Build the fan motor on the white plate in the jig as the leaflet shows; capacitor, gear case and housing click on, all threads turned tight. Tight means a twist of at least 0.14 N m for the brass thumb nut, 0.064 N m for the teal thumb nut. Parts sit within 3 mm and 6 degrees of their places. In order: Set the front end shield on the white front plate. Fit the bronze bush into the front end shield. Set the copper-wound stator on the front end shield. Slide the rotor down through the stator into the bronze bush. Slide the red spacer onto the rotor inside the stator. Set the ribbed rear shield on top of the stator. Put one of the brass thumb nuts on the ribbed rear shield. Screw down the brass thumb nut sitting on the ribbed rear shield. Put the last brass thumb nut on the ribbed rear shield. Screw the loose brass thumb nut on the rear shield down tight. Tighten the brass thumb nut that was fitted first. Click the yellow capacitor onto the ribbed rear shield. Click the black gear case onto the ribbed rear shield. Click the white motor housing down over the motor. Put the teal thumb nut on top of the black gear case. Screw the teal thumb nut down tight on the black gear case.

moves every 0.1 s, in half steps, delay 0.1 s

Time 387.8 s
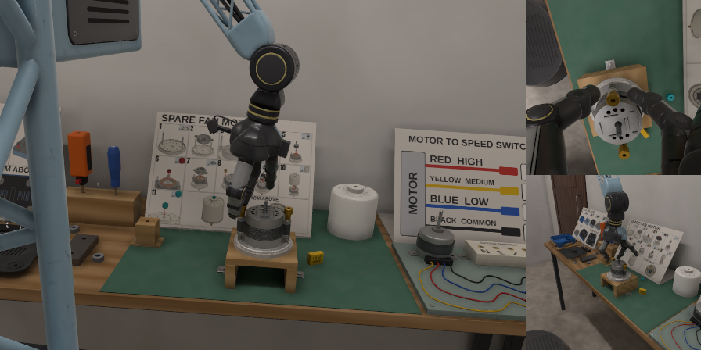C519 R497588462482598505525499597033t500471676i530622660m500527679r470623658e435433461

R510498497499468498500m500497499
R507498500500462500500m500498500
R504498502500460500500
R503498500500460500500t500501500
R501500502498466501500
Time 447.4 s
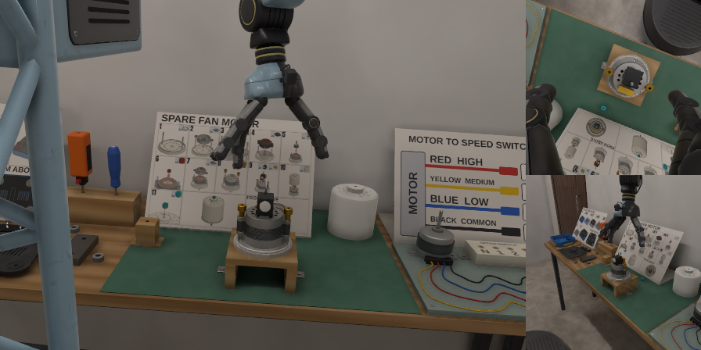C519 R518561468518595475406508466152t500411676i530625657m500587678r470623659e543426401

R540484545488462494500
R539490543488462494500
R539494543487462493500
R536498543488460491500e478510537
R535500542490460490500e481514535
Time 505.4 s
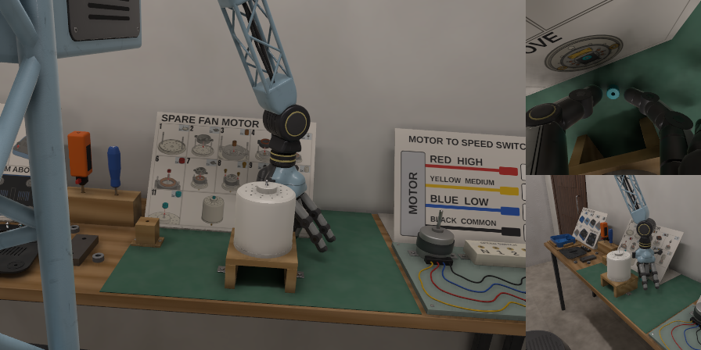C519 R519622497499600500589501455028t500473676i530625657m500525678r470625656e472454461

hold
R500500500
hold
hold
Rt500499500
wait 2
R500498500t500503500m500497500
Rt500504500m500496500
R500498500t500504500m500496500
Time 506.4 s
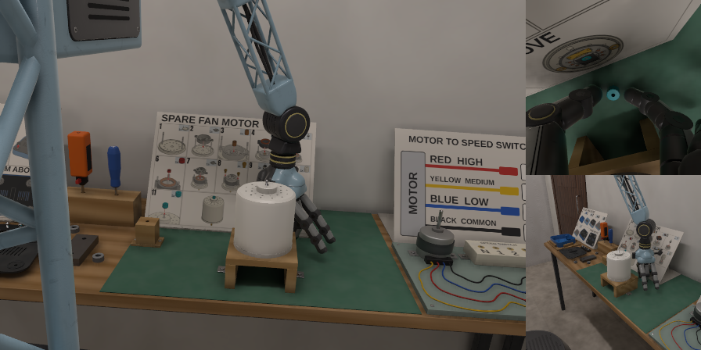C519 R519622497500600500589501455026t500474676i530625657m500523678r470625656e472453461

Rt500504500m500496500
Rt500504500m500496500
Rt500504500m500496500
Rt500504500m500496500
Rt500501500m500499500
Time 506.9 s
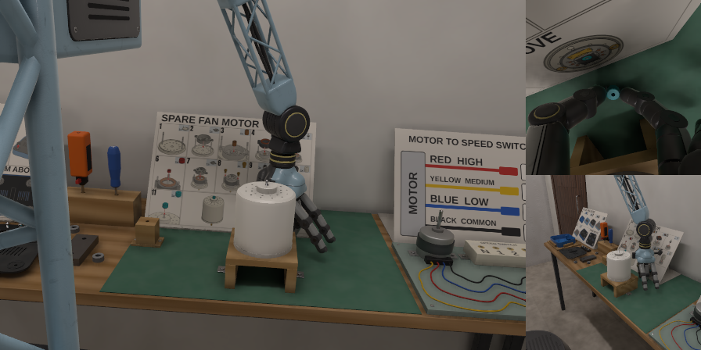C519 R519621497500600500589500455016t500479676i530625657m500518678r470625656e472453461

Rt500503499i500498502m500494498r500498502
Rt500506497i500493506m500488495r500496504
Rt500509497i500493506m500485494r500493506
Rt500508497i500492506m500487495r500492506
R500494500t500509497i500492506m500487495r500492506
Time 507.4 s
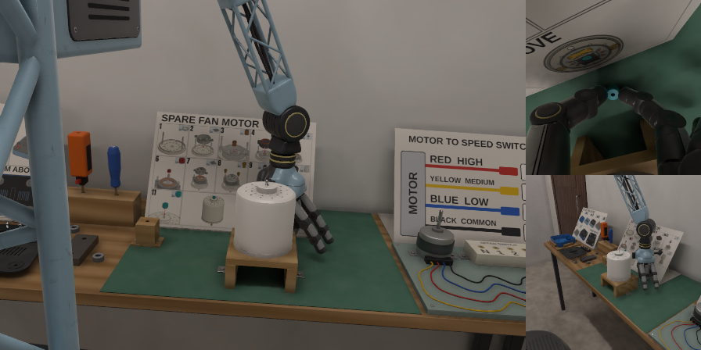C519 R519621497500600500589500455012t500480675i530619662m500516677r470620661e472453461

R500470500i500492506r500492506
R500442497i500492505r500492505
R499416496i500492505r500492505
R498400491499502498500i500492505r500492505
R496392485i500492505r500492505
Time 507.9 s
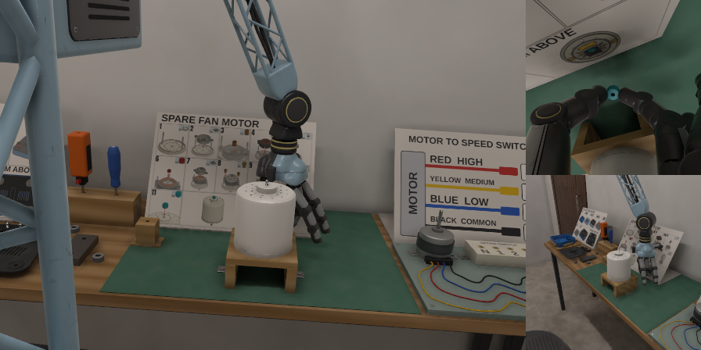C519 R519608496500600501589500455012t500481675i530607670m500516677r470607669e469438460

R493392478497504500500i500492504r500492504
R492394470497504500500r500491504
R491398462496504498500
R488402451i500496501r500496502
R485408441497502500500
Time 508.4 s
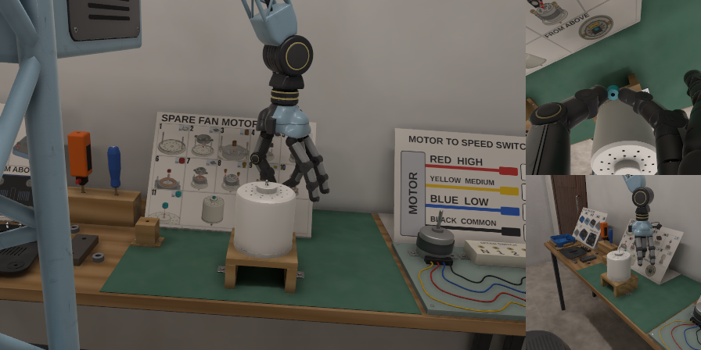C519 R517580489502600500588498452012t500481675i530597675m500516677r470596675e461413453

R486416430497504500500
R482428421
R478446416496502498500
R480468415
R484496434
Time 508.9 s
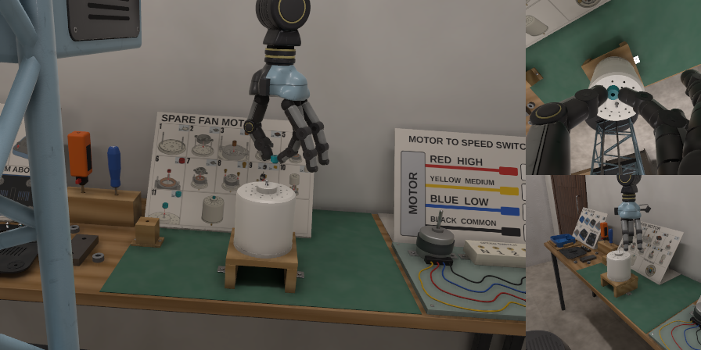C519 R513562469503600499587497450012t500481675i530594676m500516677r470595676e458392442

R491516459
R497518482
R498508494
hold
hold
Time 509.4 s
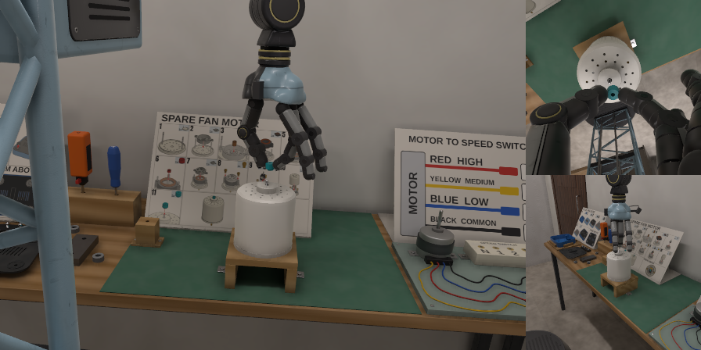C519 R511564461503600498587496450012t500481675i530594676m500516677r470595676e460392441

hold
R500504500501502502500
R498508501502502503500
R498510501502500503500
R498508501502498503500
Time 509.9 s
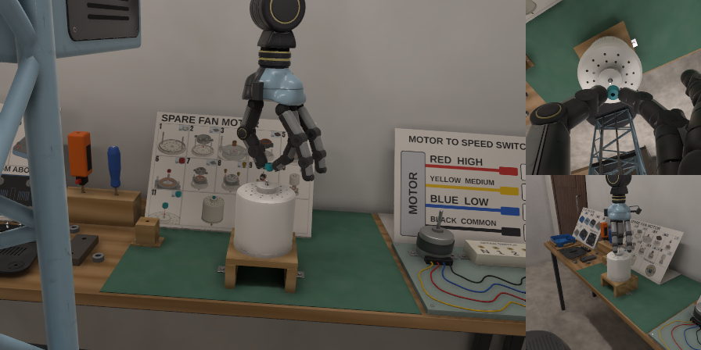C519 R511565461502600499586498449012t500481675i530594676m500516677r470595676e463393441

R498508501504500505500
R498508501
R500510500
R499510498503500500500
R497510500
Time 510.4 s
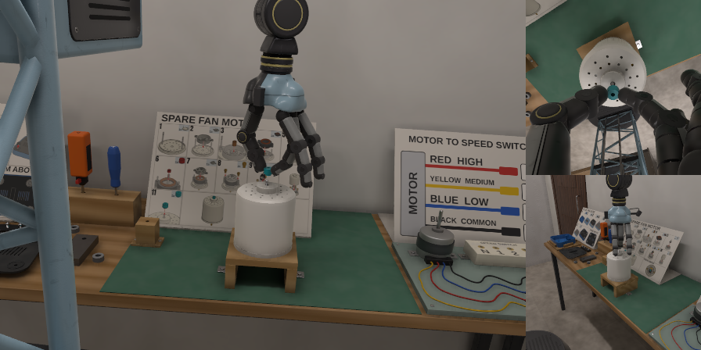C519 R511567462500600501586501450012t500481675i530594676m500516677r470595676e468393440

R500508500
R501506502
R500506500
hold
R500504497
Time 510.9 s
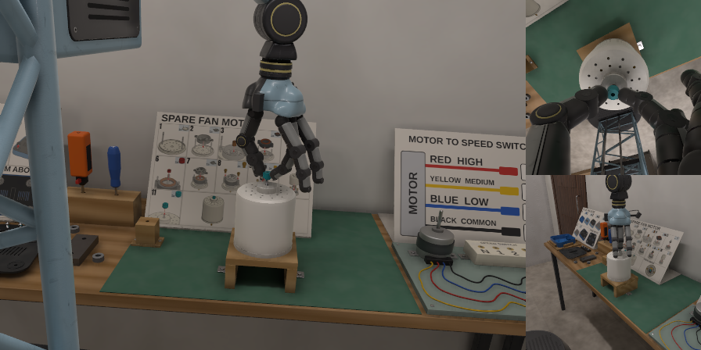C519 R511569462500600502586501450012t500481675i530594676m500516677r470595676e470394440

R500506500
R498506501
R500506500
R500504500
R500504500
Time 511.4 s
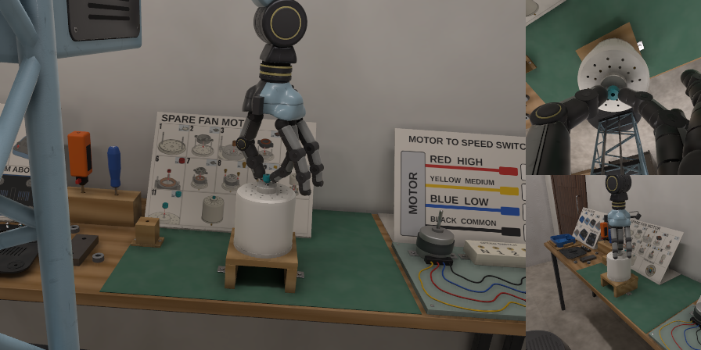C519 R511571462500600502586501450012t500481675i530594676m500516677r470595676e470395441

R500504500
R500504500
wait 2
Rt500505498m500493498
Rt500499500m500499500
Rm500501500
Rt500499500
Rt500499500m500501500
Rt500499500i500502499m500501500r500502499
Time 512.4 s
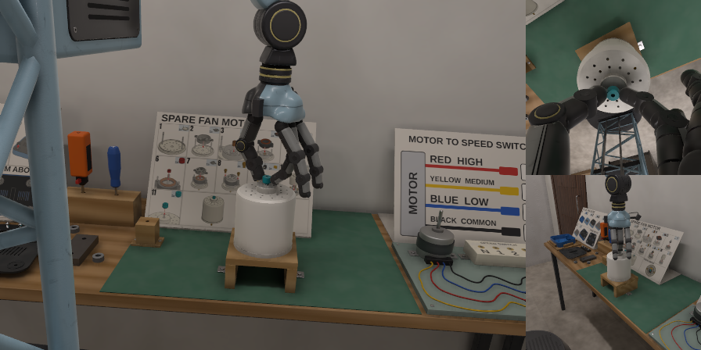C519 R510571462500600502586501450016t500479676i530594676m500518678r470595676e471396441

Rt500495500i500506498m500505500r500505498
Rt500494500i500518491m500506500r500517491
Rt500496500i500520489r500520488
Ri500518488m500502500r500519488
Ri500513490r500513490
Ri500509493r500509493
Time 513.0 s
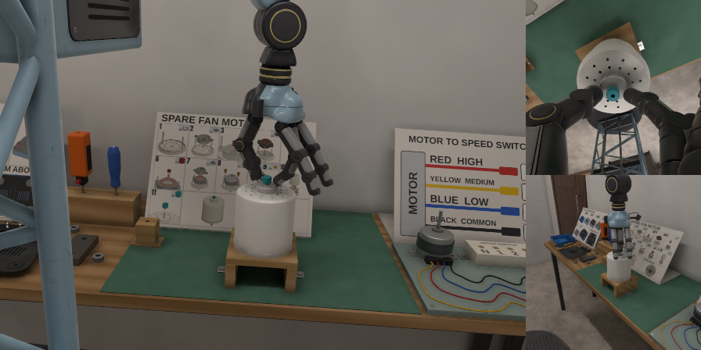C519 R510572462500600502586501450027t500474676i530616664m500524678r470618663e471396441

Ri500506495
Rr500503497
Rr500501499
Ri500503497
hold
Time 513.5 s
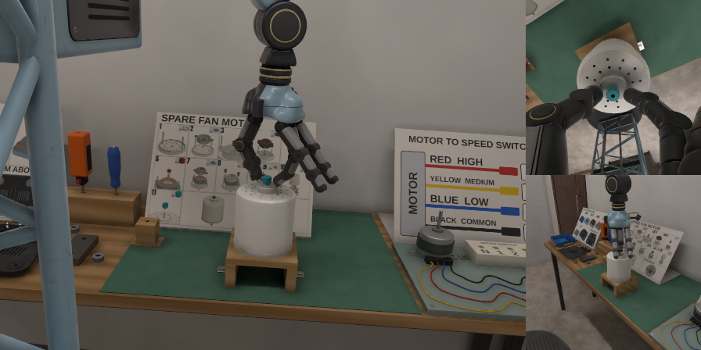C519 R510572462500600502586501450027t500474676i530622660m500524678r470625657e471396441

Rt500503500i500503497m500497500
Rt500505500i500503497m500496500
Rm500496500
Rt500504500m500496500
Rt500504500m500496500
Rt500504500m500496500
Rt500499500m500495500
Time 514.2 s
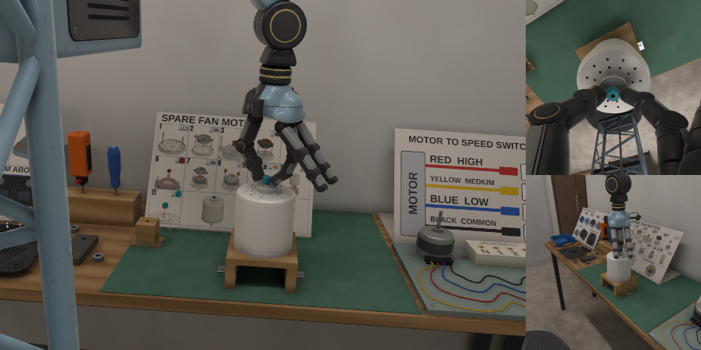C519 R510571462500600502586501450015t500480676i530621660m500518678r470625657e471396441

Rt500502499i500503497m500497499r500499501
Rt500504499i500499500m500495498r500493506
Ri500497502
Rt500505499i500497502m500494498r500492506
Ri500499501r500492506
Rr500492506
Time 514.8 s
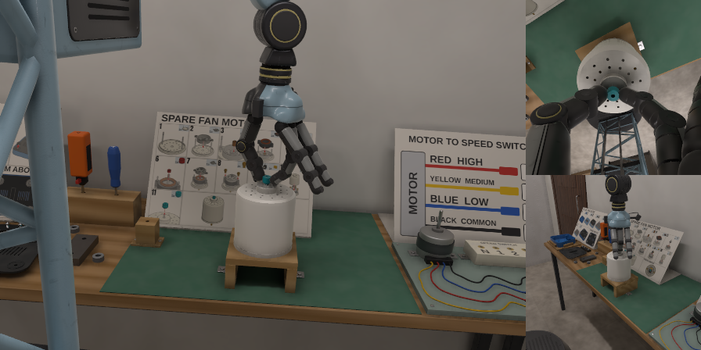C519 R510572462500600502586501450014t500480676i530612668m500517678r470615664e471396441

Ri500502498r500492505
hold
hold
Ri500496503r500498501
Ri500494504r500498501
